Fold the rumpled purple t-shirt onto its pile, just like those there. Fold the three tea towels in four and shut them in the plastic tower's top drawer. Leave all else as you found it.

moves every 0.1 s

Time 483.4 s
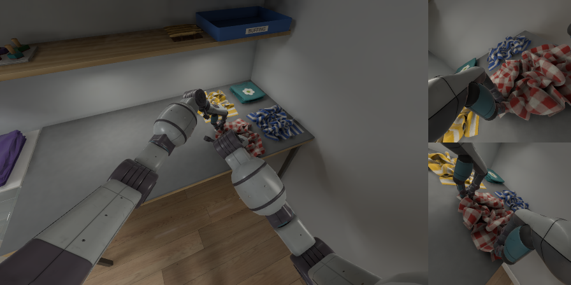C549 R529662379502600503560496580000t521547651i530557653m506553650e578649269 L508661431503600502416504446000t522454653i530436655m507435652e442610314 E494549

R497488497500498500500 L496488499500499500500
R496488496500497500500t505532486 L495486499500498500500
R497488496500496500500 L494487499500497500500
R496487497500496500500 L494488499500497500500
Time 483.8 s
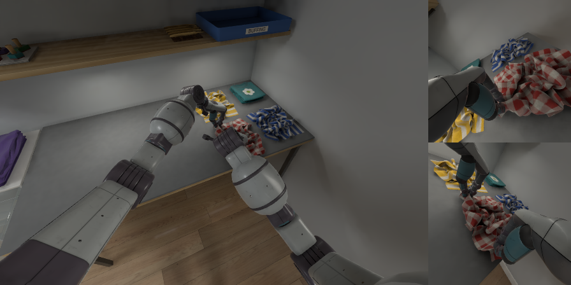C549 R527657378502600504556496583000t521547652i530557653m506553650e578648271 L506655431503600502418504443000t521454653i530436655m507435652e440610314 E494549

R496487497499496500500 L494488500
R496487497499496500500 L495488500500498500500
R497487497500496500500 L495487500499497500500
R498490497500497500500 L496491499
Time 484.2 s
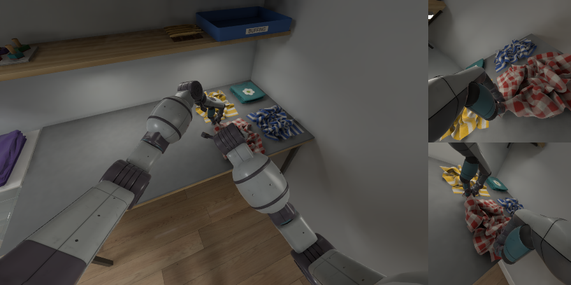C549 R526651377502600504551496586000t521547652i530557653m506553650e579647272 L503649431503600502420504440000t521454653i530436655m507435652e437610314 E494549

R499495498 L497495499
L499500500500500500500
hold
hold
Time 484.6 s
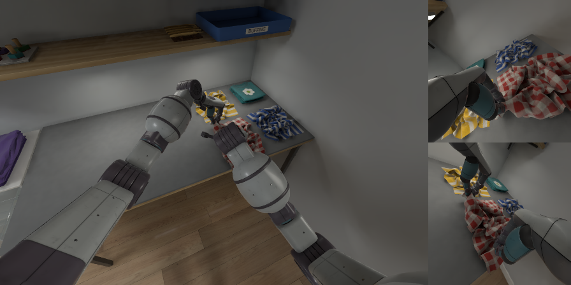C549 R526650377502600503550496586000t521547652i530557653m506553651e579647273 L503649431503600502420504440000t521454653i530436655m507435652e436610314 E494549

Ri498480489m500499497
Ri499482489
Rm501499498
R499495499500498500500t505530486i499482490m501498499 L495495496500498500500
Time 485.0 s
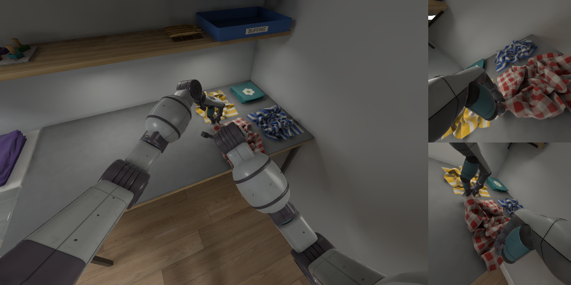C549 R525650377502600503550496586000t521549651i529560653m506556650e579647273 L503648431503600502420504440000t521454653i530436655m507435652e436610314 E494549

R498485497501495499500t504523489i500485492m500499499e508496506 L487485490501495500500
R498477496501493499500t503516493i501489495m499501501 L480478486501493499500
R498474495501492500500t502509496i504494497m499503502 L478476484500493499500
R497474495500493500500t501501498i504499499m499506503 L478475485500493499500e470502490
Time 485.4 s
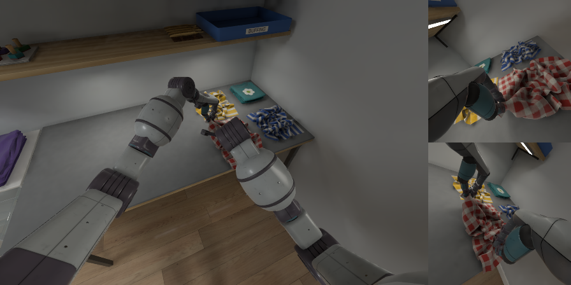C549 R525641375502600505541494591000t521549651i531561653m506558651e582646276 L495639425504600504427506432000t521454653i530436655m507435652e428614309 E494549

R498475495500493500500t499493500i500504501m499507503 L478476486500493500500e468499491
R497476496501493500500t499493501i500504502 L477476486500493500500
R498476496501493500500 L478477485500493499500
R498474495500492499500t500494502i500503501m500502501 L479475485500493499500
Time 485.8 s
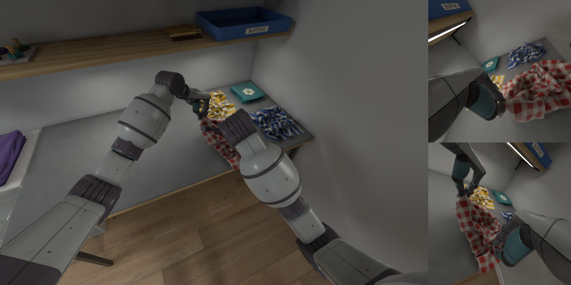C549 R524630373502600507531493595002t520542651i531565655m505564654e583644279 L485628419505600506434507425000t521454653i530436655m507435652e416615304 E494549

R498474495500492499500t501499502i499501501 L478475485500492499500
R498476495500493500500i499500500e505493512 L478476485500492500500
R498476496501493500500t501503500m501500500 L478477484500493500500
R498477496501493500500t501505500 L478476483500493500500
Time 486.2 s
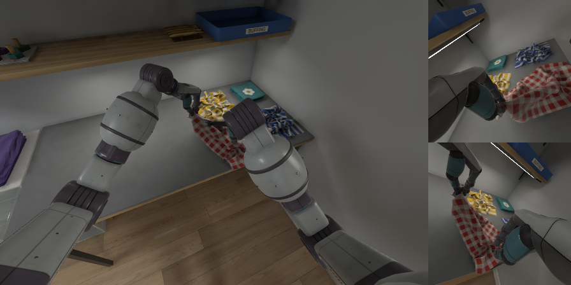C549 R523619371502600508520491598003t521542653i530565655m505565655e585640285 L476618412505600507443509418000t521454653i530436655m507435652e408615300 E494549

R498478496500493500500 L479479481499494500500
R498478496500493500500t500504500 L478479480499494500500e476495491
R499479496500493500500t500504500i500499500 L478479478499494500500e473493490
R499480497500493500500t500504501m500499500 L478479477500495500500e476495488
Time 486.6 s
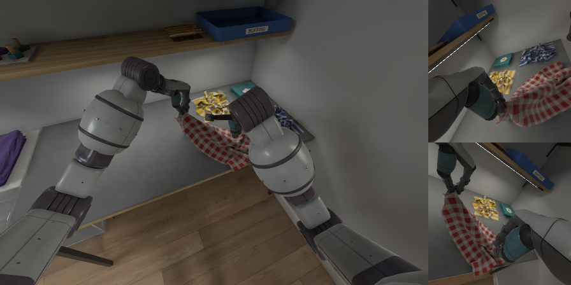C549 R522610369501600509510491599000t521547653i530565655m506565655e586638289 L467609403504600508451509413000t521454653i530436655m507435652e399614295 E494549

R498480497500494500500t500504501 L478479477500495500500
R499480496500494500500t500503499i499497499 L478480478500494500500
R499480496500493500500t501513495i499491496m500496498 L478481478499494500500
R498480497500493500500t502519493i499487495m501494497 L478480478499494500500
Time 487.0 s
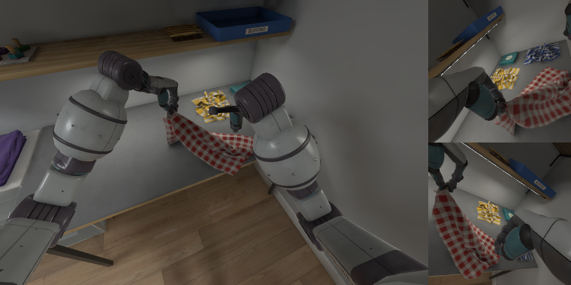C549 R521601368500600509500491600000t521551653i530564654m506563654e585635294 L458600393504600509459510409000t521454653i530436655m507435652e390613289 E494549

R498483498500495500500t503525490i499483493m501493496e501492512 L482483482499495500500
Rt503517494i499488495m500496498e502495507 L491492491
Rt502507497i500494497m500499499
R501501500t501499499i501499499m500502500
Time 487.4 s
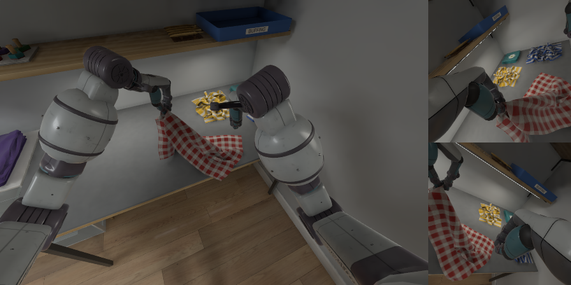C549 R521598368500600509497491600000t520552652i530565655m506562653e586633297 L454597389504600508462509408000t521454653i530436655m507436652e387612287 E494549

Rm500502501
Ri501499500 Lt506463483m500507497
Rt500501500m500500501
Ri500499500
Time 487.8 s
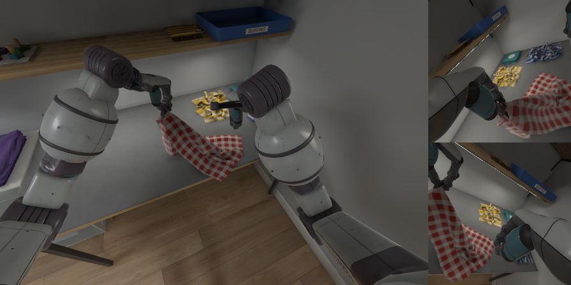C549 R521598368500600509497491600000t520550652i531565655m506564654e586633297 L454597390504600508462509408000t521453653i530436655m506437651e387612288 E494549

hold
Rt501502500 Lt506462483
Ri500498499
Lm500507497
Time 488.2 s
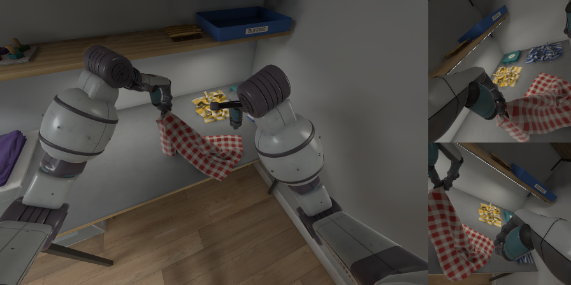C549 R521598368500600509497491600000t520550652i531565655m506563654e585633297 L454597390504600508462509408000t521453653i530435656m506437652e387612287 E494549

hold
hold
hold
hold
